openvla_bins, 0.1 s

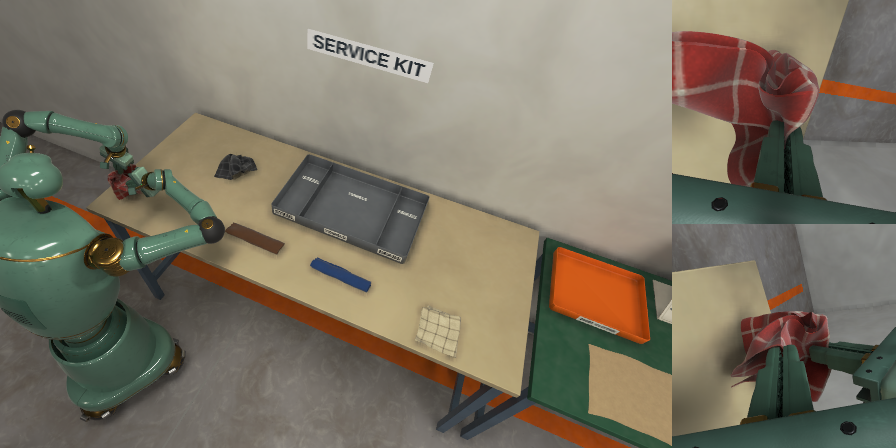R -808 -158 1513, -86 1 52, -36 -73 -58, 2. L -881 -218 1564, -36 48 80, -85 -52 -7, 3. Base. Camera 1287, 7 -62 -78

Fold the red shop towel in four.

128 128 128 128 128 128 2 127 127 128 127 131 125 42 128 128 128
